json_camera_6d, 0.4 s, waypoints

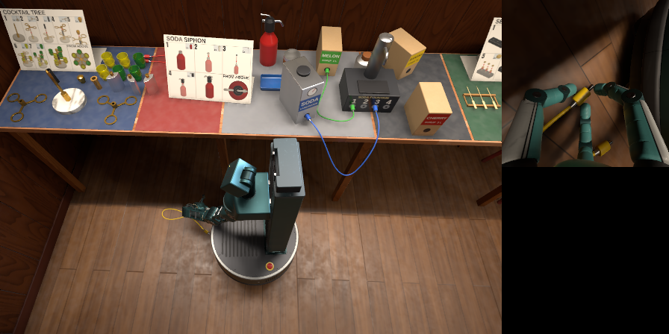R -273 329 2167, 67 38 64, 35 60 -72, 33, tips 0 -25 152, 21 12 152, -21 12 153. Base. Camera 2069, -1 -49 -87
{"arm": {"position": [-0.273, 0.329, 2.167], "rotation": [0.651, -0.709, -0.271, 0.348, 0.597, -0.723], "gripper": 0.033, "thumb": [0.000, -0.025, 0.152], "index": [0.021, 0.012, 0.152], "middle": [-0.021, 0.012, 0.153]}, "base": [0.000, 0.000, 0.000]}

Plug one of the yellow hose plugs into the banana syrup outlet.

{"arm": {"position": [-0.273, 0.332, 2.171], "rotation": [0.652, -0.709, -0.270, 0.348, 0.596, -0.724], "gripper": 0.033, "thumb": [0.000, -0.026, 0.152], "index": [0.021, 0.012, 0.152], "middle": [-0.021, 0.012, 0.153]}, "base": [0.000, 0.000, 0.000]}
